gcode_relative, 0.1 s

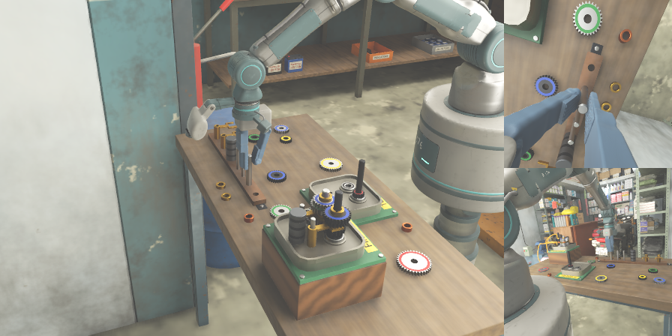R 705 125 881, 1 1 -100, 97 23 1, 14. Base. Camera 846 1301 1567, -11 -85 -51, -99 13 0

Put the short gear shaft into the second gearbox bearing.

G91 G1 X0.0 Y0.0 Z7.0 A0.0 B0.0 C0.0 S0.0
